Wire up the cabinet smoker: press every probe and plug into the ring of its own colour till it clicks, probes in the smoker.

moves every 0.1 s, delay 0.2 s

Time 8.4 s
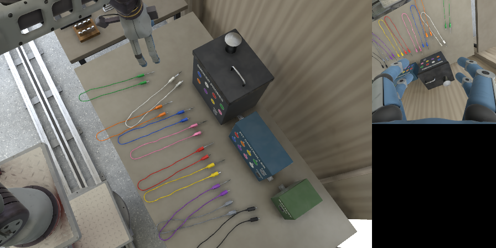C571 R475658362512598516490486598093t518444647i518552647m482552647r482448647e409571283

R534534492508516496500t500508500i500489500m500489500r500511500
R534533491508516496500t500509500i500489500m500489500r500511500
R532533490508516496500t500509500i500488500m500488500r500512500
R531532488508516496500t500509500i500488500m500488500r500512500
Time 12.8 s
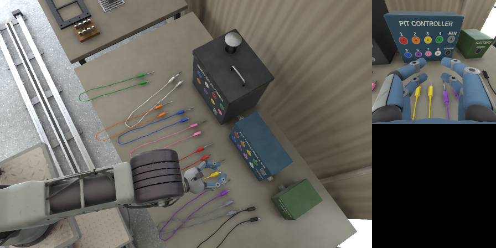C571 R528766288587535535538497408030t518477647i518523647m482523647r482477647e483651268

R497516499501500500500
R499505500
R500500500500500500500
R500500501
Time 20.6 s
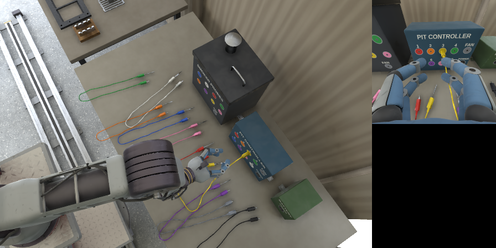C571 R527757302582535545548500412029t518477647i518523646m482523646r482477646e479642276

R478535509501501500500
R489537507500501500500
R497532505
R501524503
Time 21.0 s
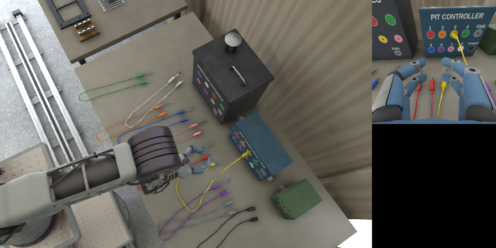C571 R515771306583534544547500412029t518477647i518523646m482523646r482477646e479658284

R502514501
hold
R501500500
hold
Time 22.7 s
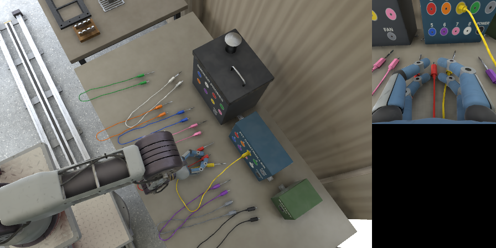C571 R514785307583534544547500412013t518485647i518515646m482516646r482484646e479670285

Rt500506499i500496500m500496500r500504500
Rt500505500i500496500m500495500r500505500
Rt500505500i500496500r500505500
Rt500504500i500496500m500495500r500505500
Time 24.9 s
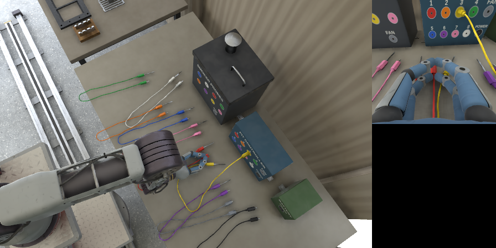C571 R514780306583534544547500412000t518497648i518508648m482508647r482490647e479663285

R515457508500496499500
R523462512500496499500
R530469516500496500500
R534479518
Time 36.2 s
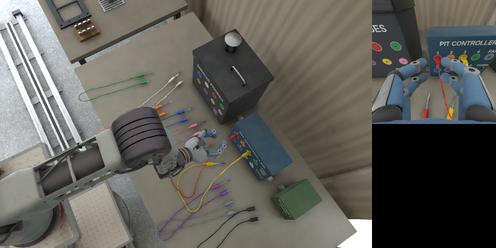C571 R525754321583535545548500412029t518478647i518523647m482523647r482477647e471637294

R467524525500506499500
R474532522500505500500
R485538516500504500500
R495539510
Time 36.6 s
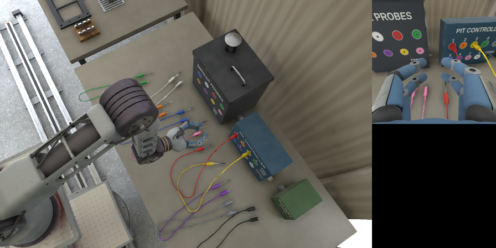C571 R510762331586534538540500408030t518477647i518523647m482523647r482477647e461648314

R501535505500501500500
R502526503
R502514501
hold
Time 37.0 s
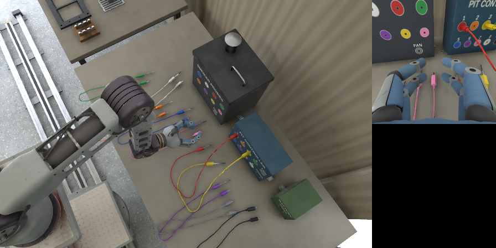C571 R507777335587534535537500407030t518477647i518523647m482523647r482477647e460662319

hold
R500500500
R500501500t500502500i500498500m500498500r500502500
R498505499t500505500i500495500m500495500r500505500
R496509499t500505500m500495500r500505500
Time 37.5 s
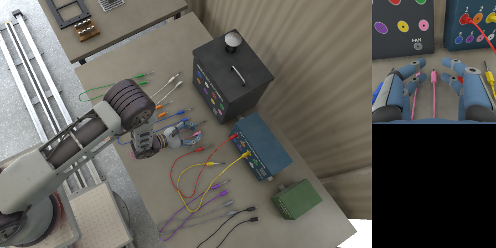C571 R508779335587534535537500407030t518477647i518523647m482523647r482477647e460663319

R497511499t500505500i500495500m500495500r500506500
R499510500t500503499i500496499m500496499r500504499
R500509500t500506498i500491497m500491497r500509497
R500507500t500501500i500499500m500499500r500501500
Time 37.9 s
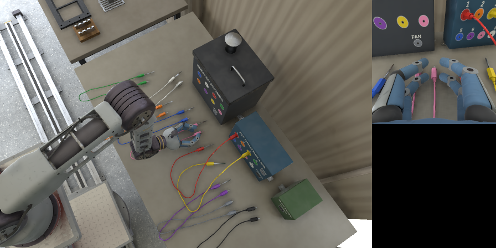C571 R507783335587534535537500407019t518483647i518518647m482518647r482482647e460668319

R500504500t500499501
R500502500
Rt500500501i500500501m500500501r500499501
Rt500505500i500496500m500496500r500503501
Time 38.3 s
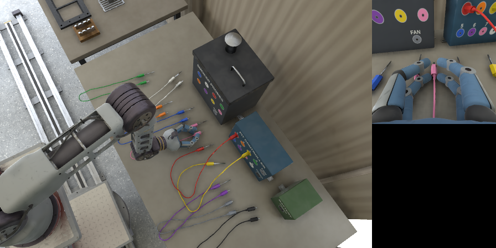C571 R507785335587534535537500407015t518485647i518516646m482515646r482486646e459669319

Ri500495500
Rt500506500i500495500m500495500r500504500
Rt500505500i500495500m500495500r500505500
Rt500505500i500495500m500495500r500506500
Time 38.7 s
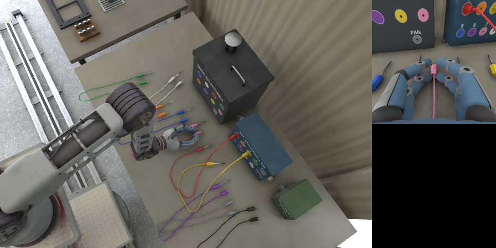C571 R506785335587534535537500407006t518490647i518512647m482511646r482488647e459669319

Rt500505500i500495500m500495500
Rt500501500i500497500m500499500r500502499
Rt500503498i500495497m500494497r500507496
Rr500507497
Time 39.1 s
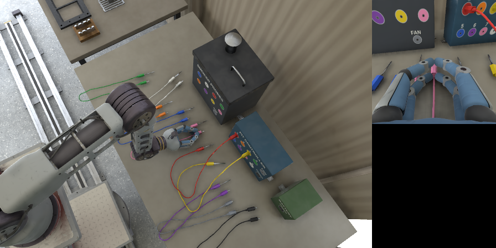C571 R506785335587534535537500407000t518494647i518508647m482509647r482490648e459669319

Rt500506496i500492495m500490495r500511495
Rt500509495i500487494m500485493r500516493
Rt500509496
R500499499
R499490498
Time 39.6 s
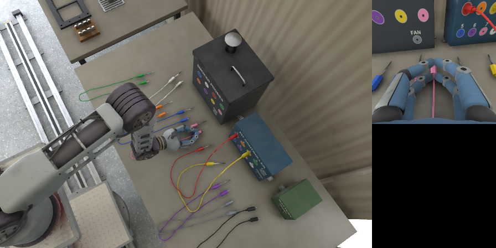C571 R507785335587534535537500407000t518495645i518506645m482508647r482490647e459669319

R499477497
R502462495
R506453492500499500500
R509448490500498500500
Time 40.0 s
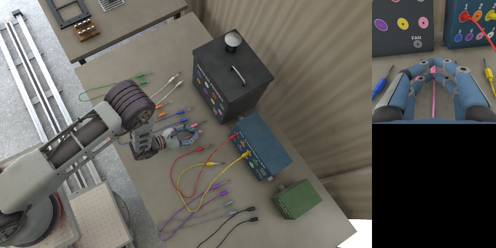C571 R507776333587534535537500407000t518495646i518506646m482508647r482490647e460660318

R513449487500497500500
R521458480500497500500
R530471471500496500500
R536485464500495500500
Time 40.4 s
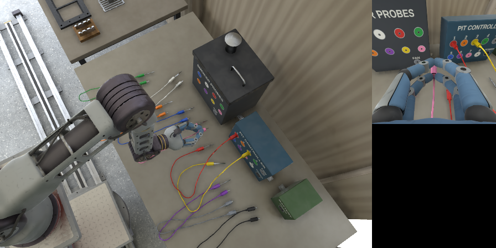C571 R512755327586534538541500409000t518495646i518506646m482508647r482490647e464639307

R538495460500495499500
R539500460500495499500
R540500460500495500500
R540500460500496500500
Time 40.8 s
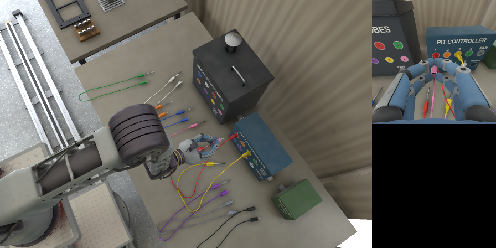C571 R528751312583534544547500412000t518495646i518506646m482508647r482490647e475635283

R539502461500497500500
R536512465500498500500
R531523470
R521537482
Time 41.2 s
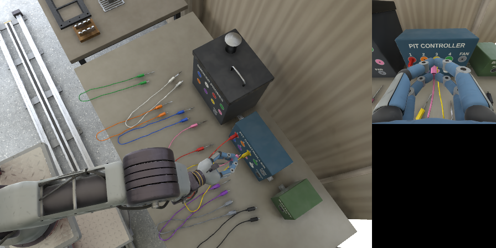C571 R545753295581534548551500414000t518495646i518506646m482508647r482490647e481638263

R510544493
R503541500
R501531502
R498517505
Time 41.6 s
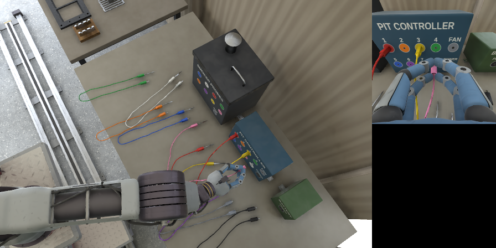C571 R551770290581534548552500414000t518495646i518506646m482508647r482490647e485655258

R495506508
R494500510
R494500510
R494500510
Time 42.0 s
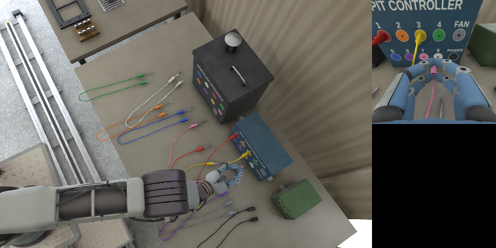C571 R549774293581534548551500414000t518495646i518506646m482508647r482490647e485659261

R495500509
R495500510
R494500509
R496500506
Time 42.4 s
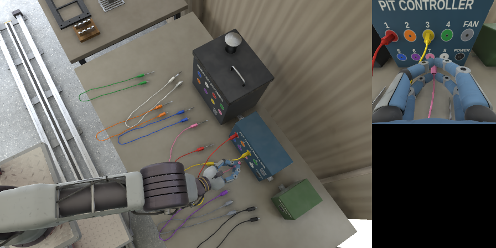C571 R547774297581534548551500414000t518495646i518506646m482508647r482491647e484659265

hold
hold
hold
R503500502
R507499504500500501500
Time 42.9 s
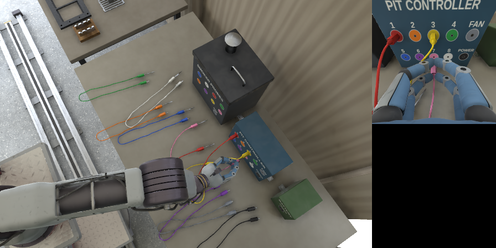C571 R546774299581534548551500414000t518495646i518506646m482508647r482491647e484659266

R509499505
R509499505499500501500
R506500504
R504500502
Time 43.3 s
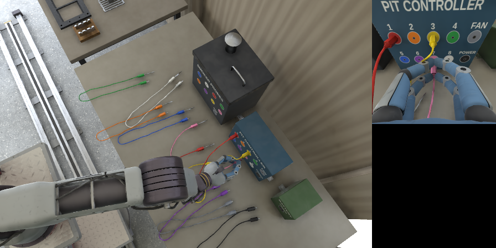C571 R549774301580535548551500414000t518495646i518506646m482508647r482490647e484658268

R504500502
R504500502
R504500502
R503500502
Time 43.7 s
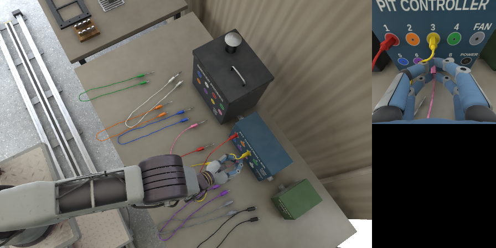C571 R551774302580535548551500414000t518495646i518506646m482508647r482490647e484659268

hold
hold
hold
R505499502
R508499504
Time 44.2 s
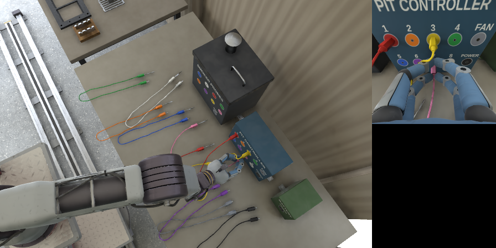C571 R551774302580536548551500414000t518495646i518506646m482508647r482490647e484659269

R509499506
R510499506
R511499506
R509499505
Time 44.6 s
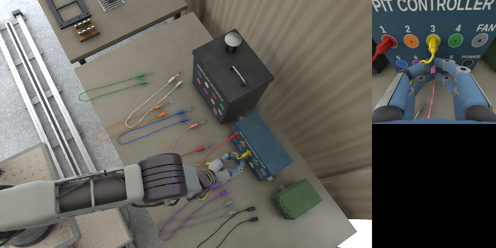C571 R553774303580536548551500414000t518495646i518506646m482509647r482490647e483659269

R510499505
hold
Rm500486494
hold
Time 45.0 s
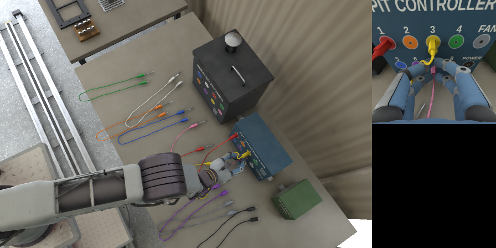C571 R554774304580537548551500414000t518495646i518506646m482508646r482490646e483659269

R508499505
R504499502t500502498i500495497m500493497r500509497
R498499499t500490501i500507500m500505500r500497500
R492496495t500483501i500515501m500514501r500488501
R485490493t500483501i500516502m500515501r500486501
R479479494t500486500r500489500
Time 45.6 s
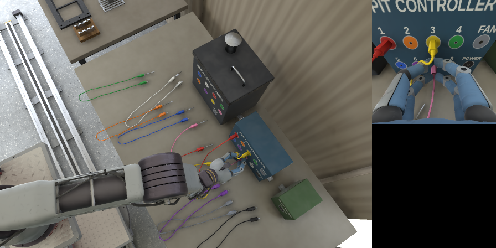C571 R553774303580536548551500414002t518490646i518509645m482510646r482489646e484658269

R475470497t500491500i500505500m500505500
R472464503500501500500t500494500
R470464511501502500500
R466472522501503499500t500501500i500495499m500495499r500504500
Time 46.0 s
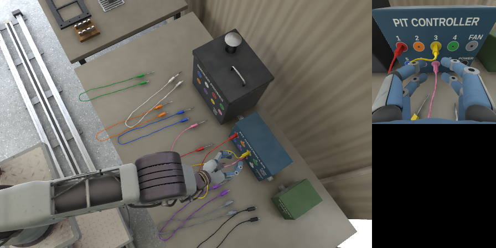C571 R544764301580536548551500414032t518475646i518522647m482523647r482477646e481645269

R464484530500503499500t500507498i500490497m500490497r500509497
R464495536500502500500t500510498i500485496m500485496r500514496
R466502538500503500500t500501501i500504501m500504501r500497501
R466506539500503500500
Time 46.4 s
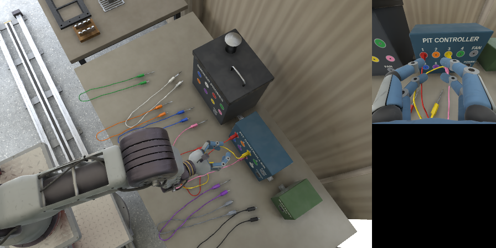C571 R529754311582535544548500412023t518478645i518516645m482517645r482482645e475637285

R466506540500503499500
R466506539501503499500i500505501
R467510539501503500500
R471518535500502500500
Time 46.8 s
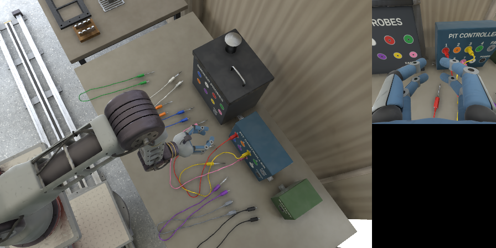C571 R515756328584535541544500410028t518477647i518521646m482522647r482478647e464640307

R477527532500502500500
R487537523500501500500
R495541514
R501536505
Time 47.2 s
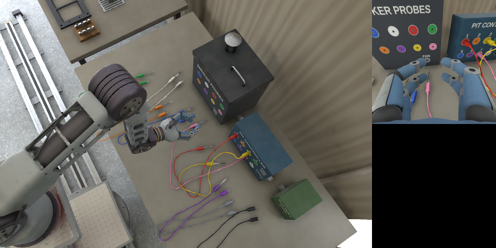C571 R503765342586534538541500409030t518477647i518523647m482523647r482477647e454651323

R502527503
R502515501
R501505500
hold
